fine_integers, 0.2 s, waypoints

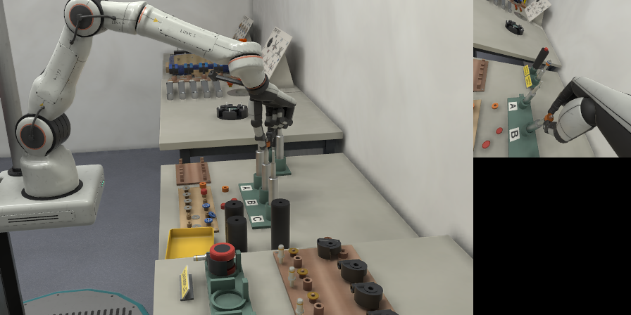R 683 -42 203, 0 0 -100, 66 75 0, 6, tips 21 47 176, 22 84 178, 9 65 89, -15 60 80, -31 60 72. Base. Camera 425 -1483 701, 11 93 -35, 99 -13 -3
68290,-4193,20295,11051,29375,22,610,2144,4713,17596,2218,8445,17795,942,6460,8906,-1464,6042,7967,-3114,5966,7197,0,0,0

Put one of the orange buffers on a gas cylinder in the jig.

68285,-4203,19309,11068,29426,-44,0,2299,5799,17300,2319,7439,17496,934,6456,8889,-1493,6087,7956,-3046,5960,7177,35,-3,1
